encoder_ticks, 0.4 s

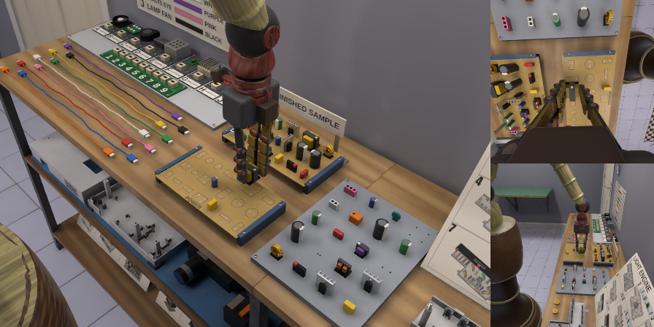R joints 6 26 35 88 0 31 90, 593 -59 61, -1 -1 -100, -99 10 1, 27. Torso joints 261. Camera 45 -475 668, 60 47 -65, 62 -78 1
2116,2345,2442,3054,2043,2400,3077,27,261

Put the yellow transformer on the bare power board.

2117,2348,2444,3053,2046,2393,3071,17,261
